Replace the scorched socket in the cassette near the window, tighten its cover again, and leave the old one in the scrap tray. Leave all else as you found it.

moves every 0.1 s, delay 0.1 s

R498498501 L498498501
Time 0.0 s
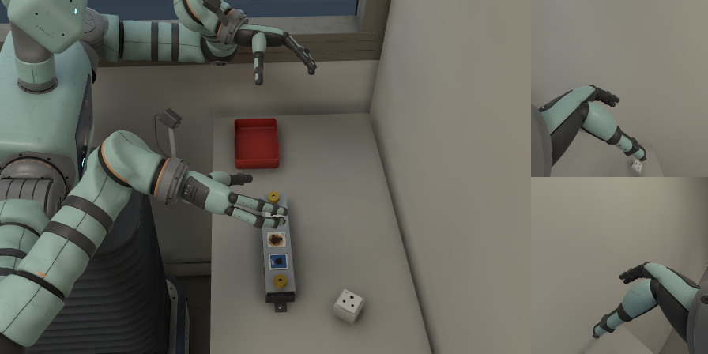C548 R497653379582545534547479414081t513490603i518589604m503590605e415657322 L507650445534540415407500463080t513510603i518411604m503411605e472688523

B499496500
B498487500
B497475500
B495464501
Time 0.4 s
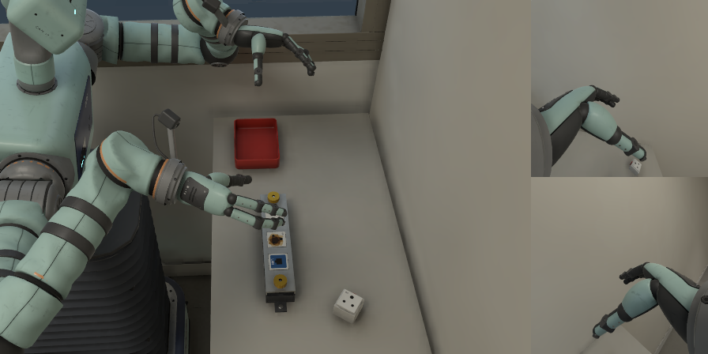C548 R497653378582545534547479415081t513490603i518589604m503590605e414657319 L507650445534540415407500463080t513510603i518411604m503411605e472688520

L499499492 B493454501
B491445500
B491440500
B491438501
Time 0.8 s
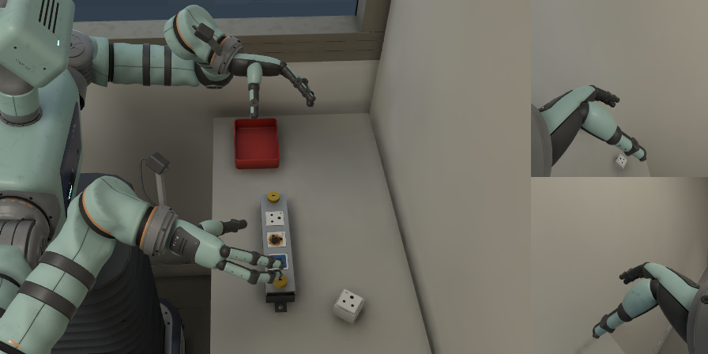C548 R495653354582545534547479414081t513490603i518589604m503590605e413658300 L505650420534540415407500463080t513510603i518411604m503411605e470688501

B491438501
B491441501
B492446501
B493454500
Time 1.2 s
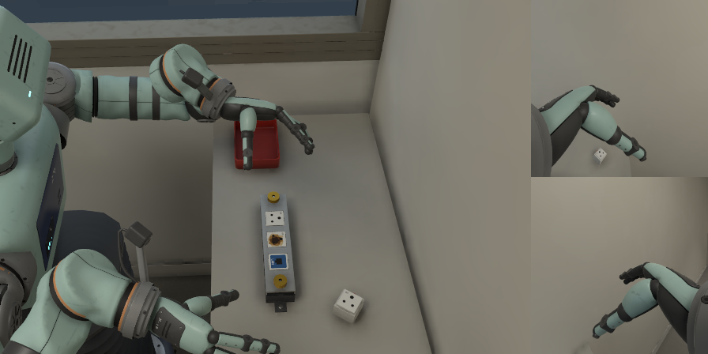C548 R493654326582545535548479415081t513490603i518589604m503590605e411657273 L503650393535541416407500462080t513510603i518411604m503411605e468688474

B494464500
B496475500
B498487500
hold
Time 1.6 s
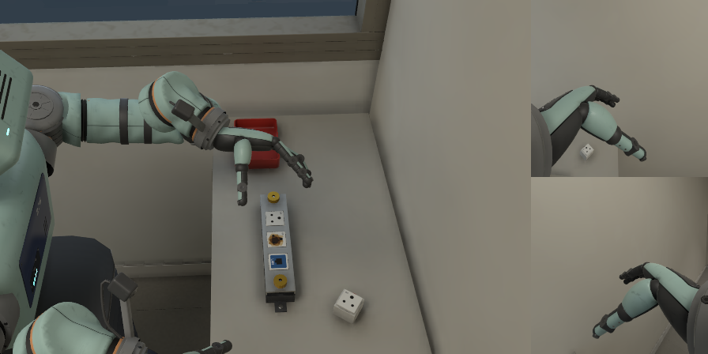C548 R492653312582545535548479415081t513490603i518589604m503590605e410656257 L502650379535541416407501462080t513510603i518411604m503411605e466689458

hold
hold
hold
hold
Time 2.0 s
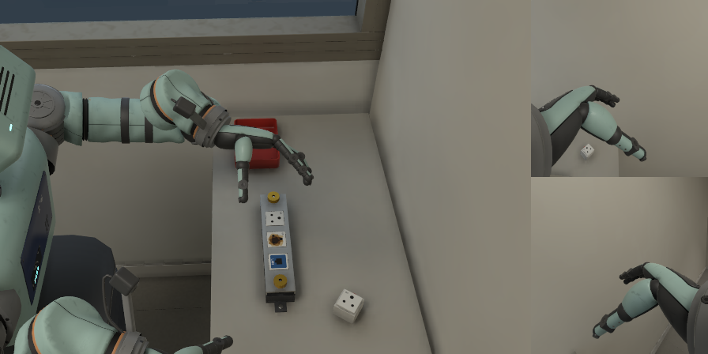C548 R492653314582545535548479415081t513490603i518589604m503590605e410657256 L502650380535540415407500462080t513510603i518411604m503411605e466688457

hold
hold
R499498503
hold
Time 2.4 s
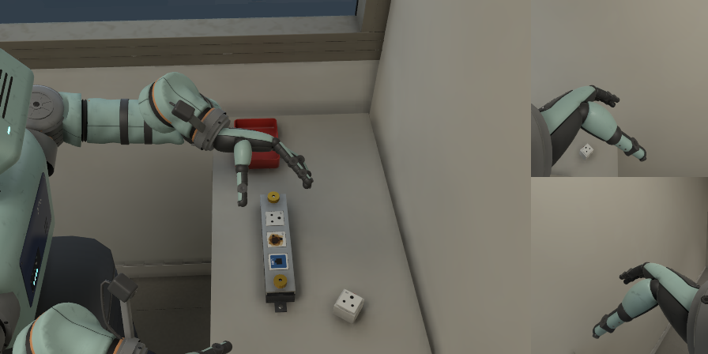C548 R492653312582545535548479415081t513490603i518589604m503590605e410657255 L502650379535541416407501462080t513510603i518411604m503411605e466688456

Lt500499500
R498506506503493503500t500506501i500494501m500494500 L498509511502501500500t500494501i500506501m500506500
R497516515507481507500t500511501i500489501m500488500 L498526528504503499500t500489501i500511501m500512500
R498524523510474508500t500511501i500488501m500488500 L497536539506504499500t500485501i500512501m500512500
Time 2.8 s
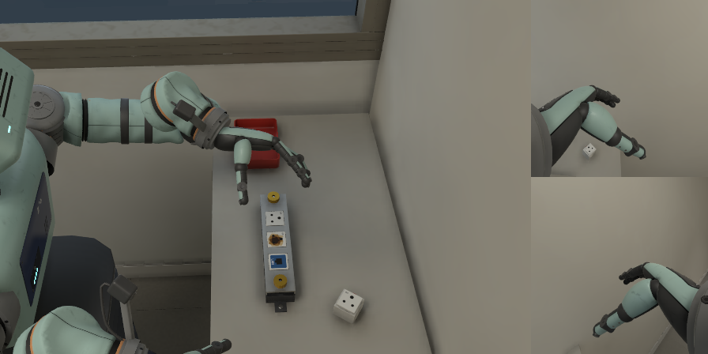C548 R492656315577547543555484418081t513493604i518585605m503587605e410659255 L502653383534542416407502463080t513507604i518415605m503413605e466690458

R498527527511472508500t500512500i500489500m500488500 L497539542507504499500t500487500i500511500m500512500
R498529529512471506500t500511500i500489500m500488500 L497539541508504500500t500489500i500511500m500512500
R499531530513472504500t500512500i500490500m500489500 L496539540508504500500t500495500i500510500m500511500
R500531530513475502500t500508500i500496500m500497500 L496539540509504500500t500494500i500504500m500505500e465532530
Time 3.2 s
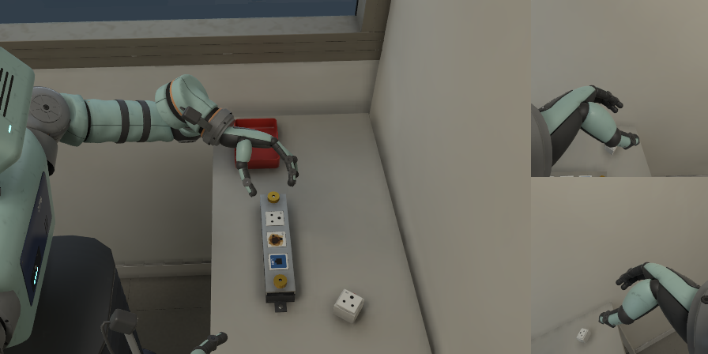C548 R491669327547543577585503447051t513507605i518571606m503571605e409677252 L501671401529551419405506469050t513492605i518429606m503429605e456705475

R500530530510478500500t502525496i500485498m500492499 L497539540509504500500t500499500i500499500m500500499e463529527
R501529529507482498500t500502500i500498500m500498500e513533507 L497539540509503500500t501484498i500508499m500504499e462525526
R502528529506484497500t501514497i500489498m500492499e516533510 L496540539510503500500t500499500i500503500m500502500e461521524
R502528531503486496500t499490501i500505500m500501500e518530512 L496540539510503501500t501487498i500509499m500505500e461518521
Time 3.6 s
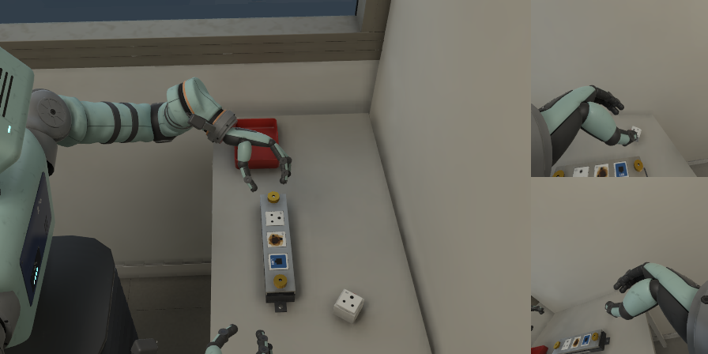C548 R491682341521530593597507476029t513521604i518561605m503565605e412693254 L500690418525561425404511476036t513483604i518435605m504434605e439718488

R502529532500488496500i500504500e521529515 L496540538510503502500t499505500i500498500m500500501e461515517
R503531534496489495500 L496540538510503502500e463512515
R504532537492490493500 L495540538510503503500t499507501e465509513
R506533539488492492500 L495541537510502504500
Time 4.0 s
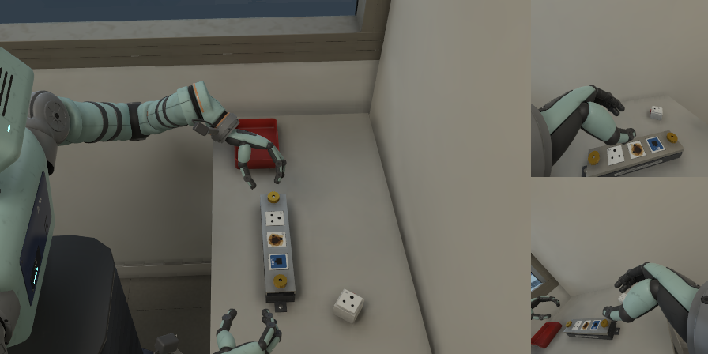C548 R492696355506532595600500494038t513514604i518565605m503565605e421706260 L498709435520572434402511482037t513485604i518436605m504435605e422725497

R506533540483494491500 L496541537511502504500
R506533540478495490500 L496534531510502504500
R507532540474496490500 L496523521508501504500
R507532541472498489500 L497512511505501502500
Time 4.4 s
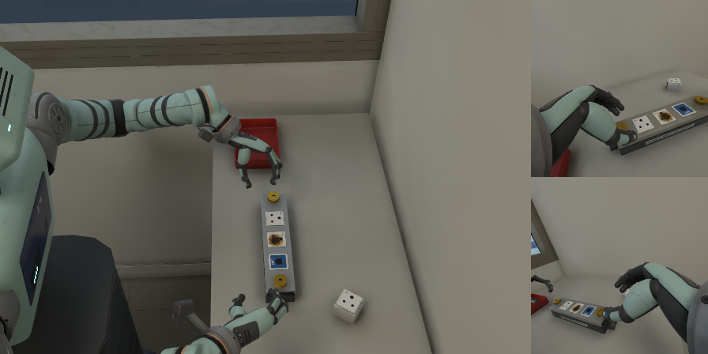C548 R495710371502552586599488505039t512513604i518565605m503565605e435716272 L497724449515581443401508486040t512487605i518435605m503435606e409726502

R507532541471499489500 L498504504
R505526534476499491500
R503518524484499494500
R501509512492500496500
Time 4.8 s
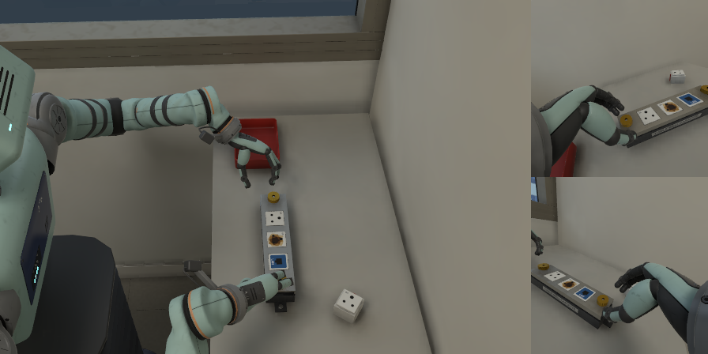C548 R499726388511582557596476516039t513513604i518565605m503565605e450720290 L496728452513584447401507488040t512487605i518435605m503435606e407726502

R500502503
R499499499499500500500
hold
hold
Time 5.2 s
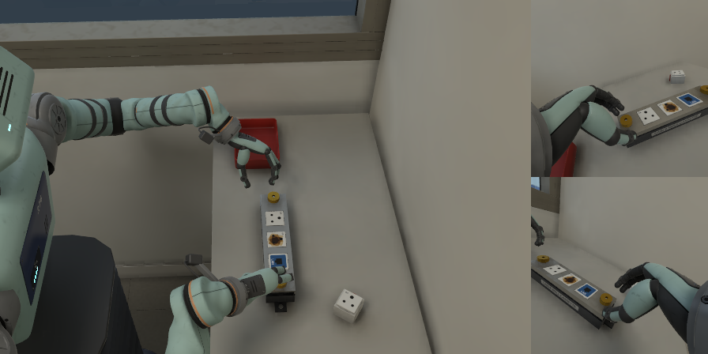C548 R499728390512584553595475517039t513513604i518565605m503565605e453721295 L496728452513584447401507488040t512487605i518435605m503435606e407726503

hold
L499498499
R499497498 L499497498
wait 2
R499499500499500500500 L499498500501500501500
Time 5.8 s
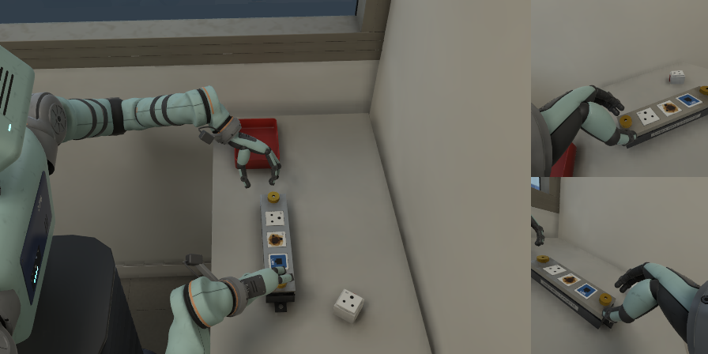C548 R499727390512584553595475517039t513513604i518565605m503565605e453720294 L496728452513584447401507488040t512487605i518435605m503435606e408726503

R502500503494499501500 L502499498507501502500
R505501506488497502500 L506501497513503502500e519492500
R506502507485497502500 L507502497515504502500
R506502507484497502500 L507502496515503503500
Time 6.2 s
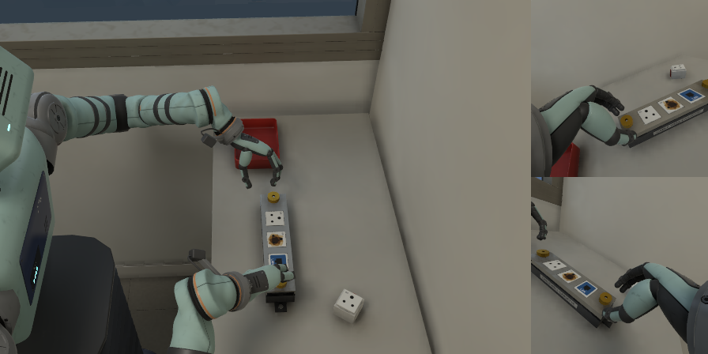C548 R501728391510589545595479521039t513513604i518565605m503565605e457717297 L497728452510589455401506490040t512487605i518435605m503435606e412723503

R506502506484496502500 L506501496515503503500
R505502507485496503500 L506501497516504502500
R505502507485497503500 L506502497516504502500
R505502507485497502500 L506503496515503503500
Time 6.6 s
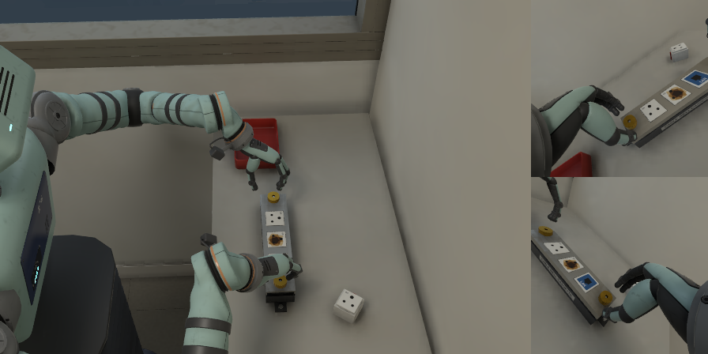C548 R503730393505597526595487530039t513513604i518565605m503565605e465710306 L500730451505596474400504496040t512487605i518435605m503435606e421718503

R505504506486497502500 L506504496514503503500
R504507505488497502500 L505506497512503502500
R502511503493498501500 L502510497507502501500
R500514500 L500514498
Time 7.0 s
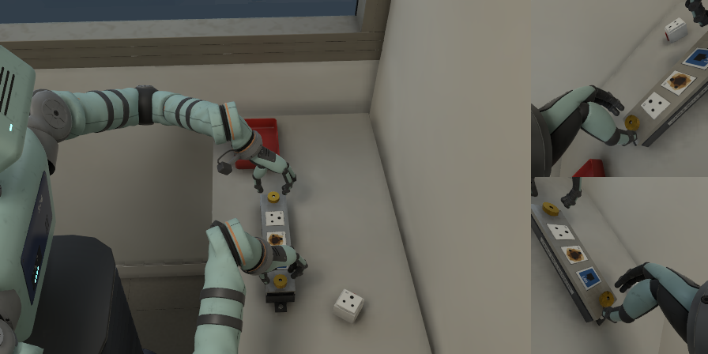C548 R506733396500600502593499536039t513513604i518565605m503565605e470704315 L503733451500600498400500502040t512487605i518435605m503435606e429715500

R499509499 L499510499
R499503499 L499503499
R499500500
hold
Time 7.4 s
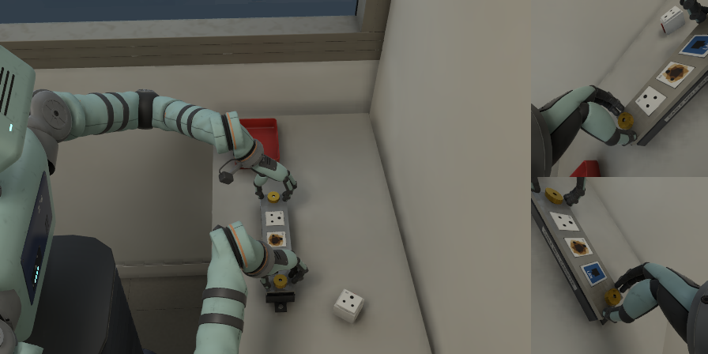C548 R506738396500600500593500537039t513513604i518565605m503565605e469706315 L504738450499600500400499503040t512487605i518435605m503435606e428717499

R499499499
hold
Rt500504500i500498500m500498500 Lt500496500i500503500m500503500
Rt500509500i500492500m500492500 Lt500490500i500508500m500509500
Rt500513500i500489500m500489500 Lt500487500i500512500m500513500
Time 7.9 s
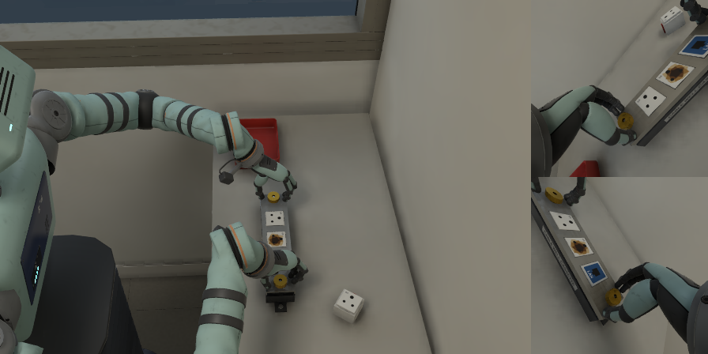C548 R506738396500600500593500537037t513515604i518564605m503564605e469707315 L504738450499600500400499503037t512485605i518436605m504436606e428717499

Ri500489500m500489500 Lt500494500i500507500m500506500
Rt500504499i500498500m500499500 Lt501495499i500502499m500501499
Rt501508497i500496498m500501499 Lt501490497i500504498m500501498
Rt501514495i499492497m500500498 Lt502485496i500507498m500503498
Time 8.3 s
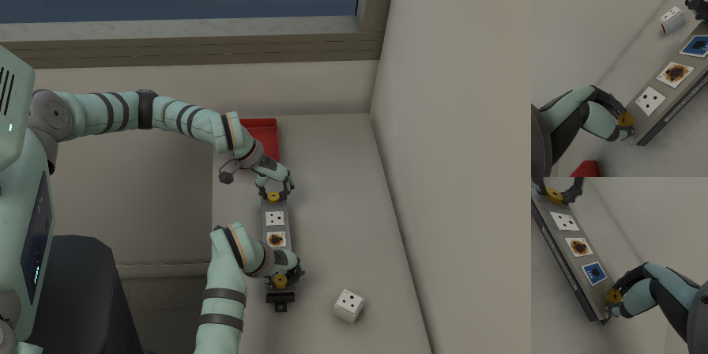C548 R506738396500600500593500537022t512522605i518557606m503556605e469707315 L504738450499600500400499503023t513479605i518443605m503443605e428717499

Lt501486496
R500498499500498500500t501514497i499491498m500497500 L500498499500497499500t501486496i499509498m500505499
R500498499500484500500m500497500 L500498499500484500500e507506491
R500498499500469500500 L500499499500470500500t502486496
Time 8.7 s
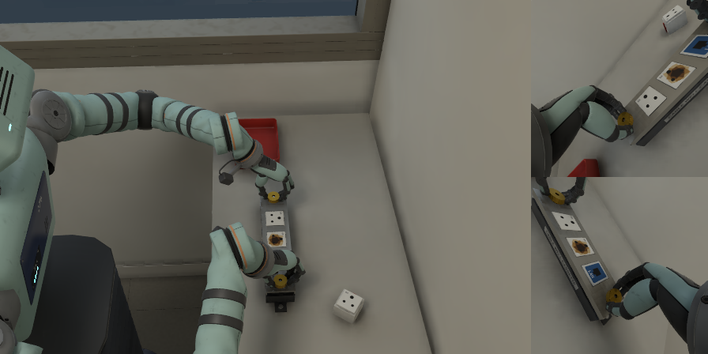C548 R506738396500600500593500538020t512523604i518557605m503556604e469707315 L504738450500600500400500501020t512477604i518444605m503444605e428717499

R500498499500463500500 L500499499501463500500
R500498499501462500500 L499498499501461500500
R500498499501461500500 L499499500501461500500
R499498499501464500500 L499499499501464500500e523495481
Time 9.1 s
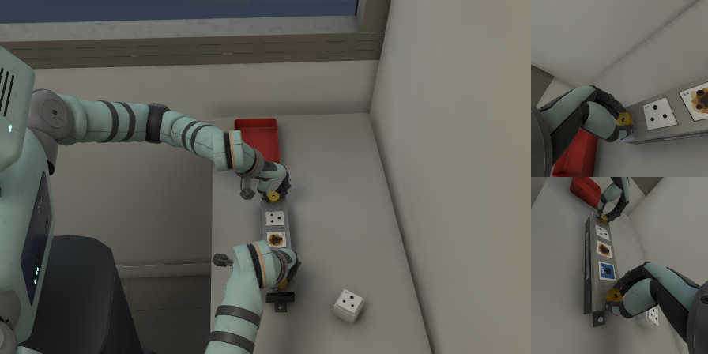C548 R506738396500600500556501583020t513524604i517557605m503555604e468705309 L504738450500600499416499445020t512477604i517444605m503444605e435720491

R499498500501478500500 L499498499501478500500
L499498500
R499498500
L499498500500500500500
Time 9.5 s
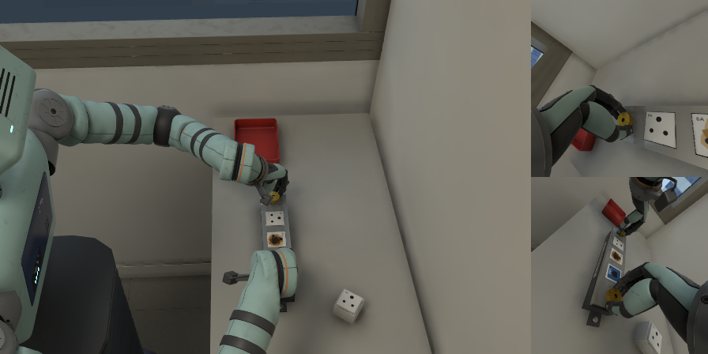C548 R506738396500600500532500595020t513524604i517557605m503556605e468705309 L504738450500600500433500425020t512477604i517444605m503444605e441718486

R500498501500501500500t500509497i500492498m500498499 L500499500500501500500t502489497i500507498m500503498
R502499505500507500500t500503499i500497499m500499499 L503500503500507500500t501496499i500502499m500501499
R505500510500514499500t500499500i500501500m500501500 L507500506500513500500t501500500i500499500m500499500
R510500510500517499500i500503501m500503501 L512500505500517500500t500499500i500497501m500497501
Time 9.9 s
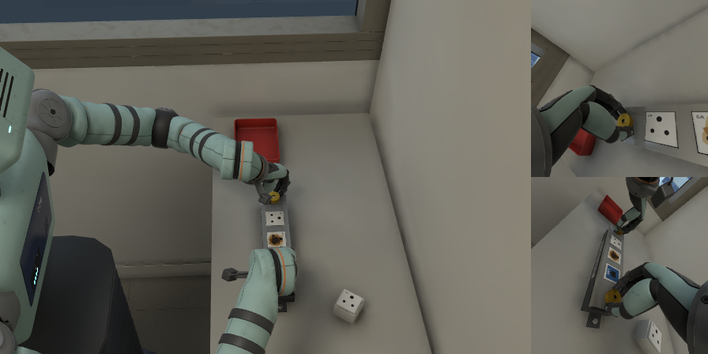C548 R507738397500600500539500592023t513520605i518555605m503554604e468705310 L505738451500600500428500430022t512480605i517445604m503446604e440719486

R513500508500517500500t500504500i500505501m500504501 L515501502500518500500t500498500i500496501m500496501
R514500507500517500500t500507499i500504500m500503500 L515501502500517500500t501495499i500496500m500496500
R512500508500517500500t501505499i500506500m500506500 L514500504500517499500t500495499i500494500m500494500
R507499510500518500500t504503499i500506500m500507501 L510499506500518499500t499495499i500493500m500493500
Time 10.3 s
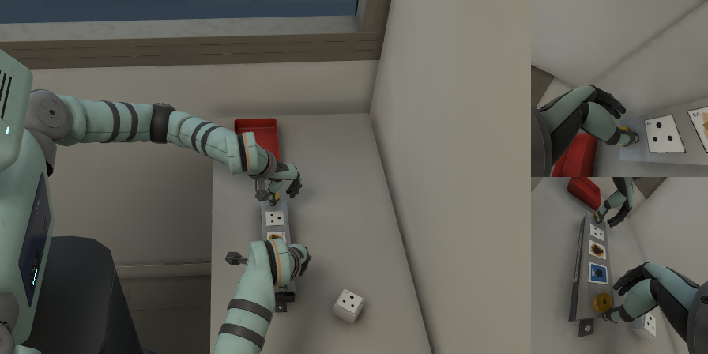C548 R512738399500600500558500581035t510511605i518560606m503558605e470704313 L510738450499600500415499448036t514490605i517442605m503442605e439718488

R502498510500518500500t505502499i500504500m500506501 L505499508500518499500
R497498509500518499500t507502499 L500498509500518499500t494497499
R493498507500518499500 L495498508500518499500t491498499
R490498503500518499500t510497501 L491498505500518500500t489502499
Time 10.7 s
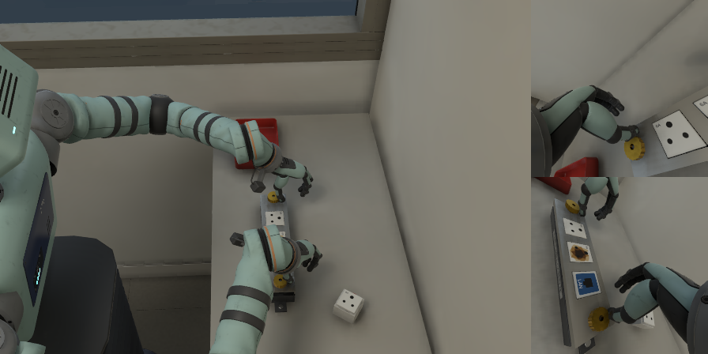C548 R515738402500600500579500561034t508518603i518565605m503565606e471703318 L514738453500600500403500474033t519481604i517435605m503435605e437716493

R488498499500517500500t510493502 L488499502500518500500t489507500
R488499494500515500500t508489502 L487499497500516500500t492512501
R490500489500513499500t503487502 L488499493500513500500t496514501
R495500487500508500500t499488501 L491499490500508500500t501512501
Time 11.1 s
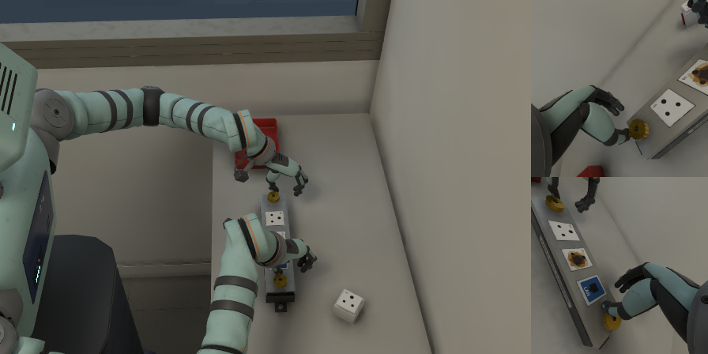C548 R511738402500600500591500541035t519517604i518565605m503565606e471704320 L509738454500600500400500498035t506483603i517435605m503435605e431714499

R499499488t497492500 L495498489t503508501
R503499490t495495500 L499498489t505504501
R506499492t493499500 L503498490t506501501
R508499495t493503500 L506499492t507497501
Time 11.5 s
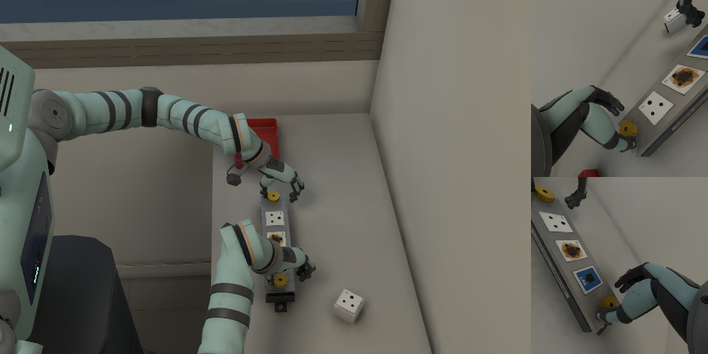C548 R511738398500600500593500536048t519505604i518565605m503565606e470705317 L508738450500600500400500503047t507495604i517435605m503435605e431715499

R510498497t492507500 L508499495t507494501
R510498501t493511500 L510498498t506490501
R509499505t495515500 L511499502t504487500
R506499509t500516500 L509499506t501484500
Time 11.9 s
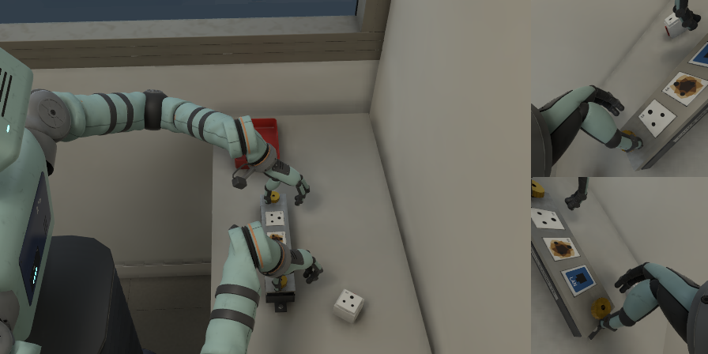C548 R514738397500600500593500536050t508502604i518565605m503565606e470704317 L511738447500600500400500503050t517498605i517435605m503435605e434715496

R501498512t504516500 L505499510t496484499
R496498512t507512500 L500499512t494488499
R492498510t510508500 L496499513t492493499
R488498507t510502500 L492499510t490499500
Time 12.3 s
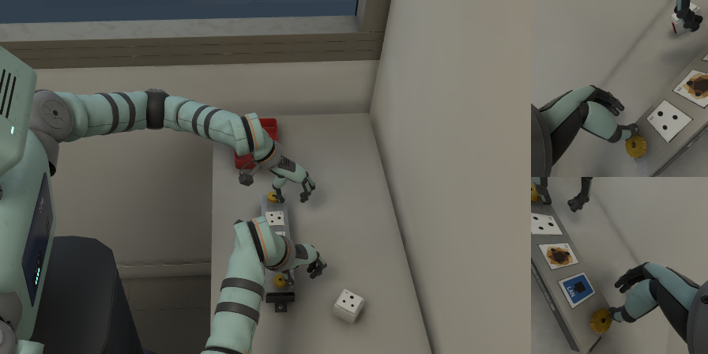C548 R515738400500600500593500537032t506521603i518565605m503565606e471704321 L513738450500600500400500503031t519479603i517435605m503435605e434714496

R487499503t509496501 L489499506t491504501
R487499498t507491502 L488499501t492509502
R489499493t505487502 L487499497t495514502
R492499490t501484503 L489499493t498517502
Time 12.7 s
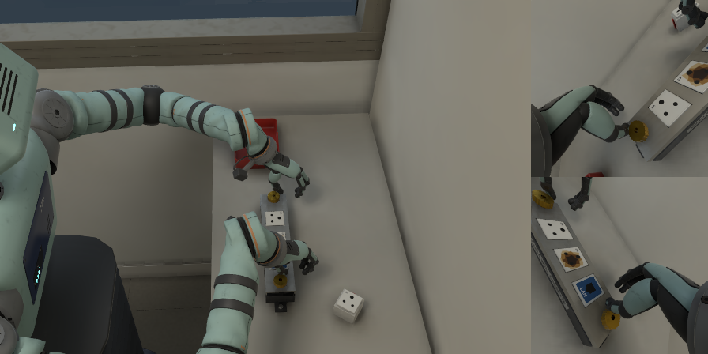C548 R511738401500600500593500536026t518527602i518565605m503565606e471704321 L510738453500600500400500503025t508473602i517435605m503435605e431714499

R496499488t496482502 L493499490t502518502
R501500488t493484501 L497498487t506514501
R506500489t492488500 L502498487t509509501
R509499492t491494500 L506498490t510503501
